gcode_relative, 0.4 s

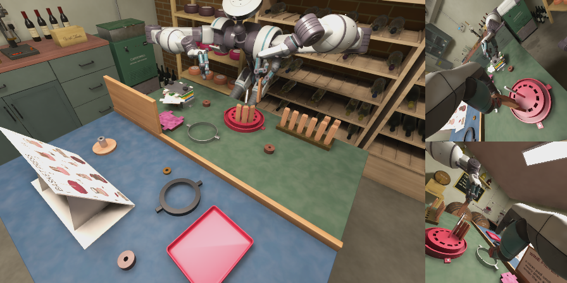R 654 107 194, 38 60 -70, 39 59 71, 24, tips 21 27 153, 22 89 154, 8 54 93. L 637 422 249, 28 -3 -96, -12 99 -7, 0, tips 21 -46 153, 24 -72 154, 9 -55 79. Base. Camera 1450 779 660, -58 -45 -67, -62 79 1

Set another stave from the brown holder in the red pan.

T1 G91 G1 X0.0 Y0.0 Z0.0 A0.0 B0.0 C0.0 S23.4
T2 G91 G1 X0.2 Y1.3 Z-49.8 A-2.6 B-0.7 C1.0 S0.0
